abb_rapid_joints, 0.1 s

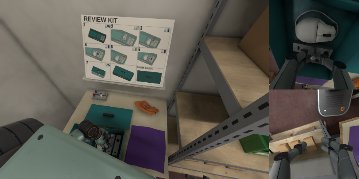R joints -46 5 135 0 -79 -84, 219 -260 880, 18 -5 -98, 4 100 -4, 39, tips 0 -29 146, 12 27 147, -12 27 147. L joints -40 26 124 34 -74 -146, 230 250 849, 8 -26 -96, 93 38 -2, 4, tips 0 12 145, 12 -7 146, -12 -11 147. Torso joints 839. Base. Head 22 50. Camera 121 29 1596, 60 24 -77, 37 -93 0
T_ROB_R: MoveAbsJ [-45.6,5.5,135.0,0.4,-79.2,-83.5], vmax, fine, tool0;
T_ROB_R: g_MoveTo 39.1;
T_ROB_R: Set_thumb [0.0,-28.8,145.6];
T_ROB_R: Set_index [11.5,27.4,146.9];
T_ROB_R: Set_middle [-11.5,27.4,146.9];
T_ROB_L: MoveAbsJ [-39.6,25.7,123.9,33.7,-73.8,-146.4], vmax, fine, tool0;
T_ROB_L: g_MoveTo 3.8;
T_ROB_L: Set_thumb [0.0,12.1,145.4];
T_ROB_L: Set_index [11.5,-7.0,146.3];
T_ROB_L: Set_middle [-11.5,-10.7,146.6];
Set_torso [838.7];
Set_base [0.0,0.0,0.0];
Set_head [22.0,50.0];

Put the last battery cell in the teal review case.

T_ROB_R: Set_thumb [0.0,-28.6,145.7];
T_ROB_R: Set_index [11.5,28.5,146.8];
T_ROB_R: Set_middle [-11.5,28.5,146.8];
T_ROB_L: g_MoveTo 4.3;
T_ROB_L: Set_thumb [0.0,13.6,145.4];
T_ROB_L: Set_index [11.5,-7.5,146.3];
T_ROB_L: Set_middle [-11.5,-10.8,146.7];
Set_base [0.1,0.1,0.0];
